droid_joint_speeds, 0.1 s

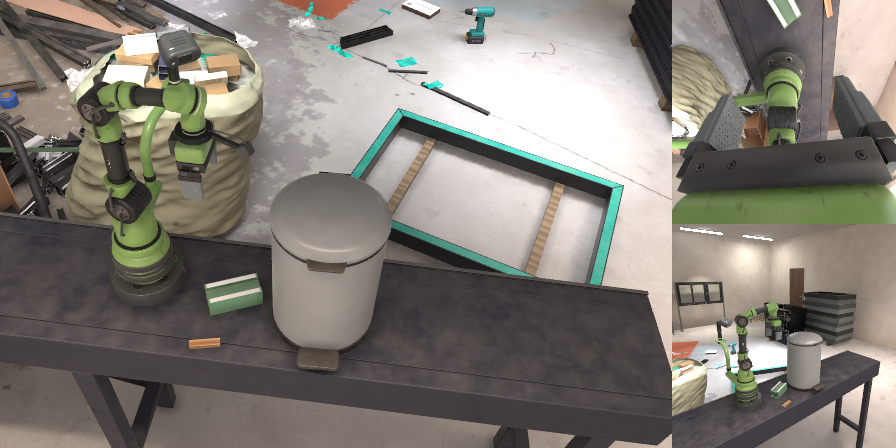R joints 12 -6 85 -45 127 -58, 184 -40 423, 0 0 -100, 0 -100 0, 94. Camera 485 -876 1240, -2 68 -74, 99 10 7

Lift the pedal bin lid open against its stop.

[0.11, 0.02, 0.01, 0.14, -0.10, 0.05, 0.00]
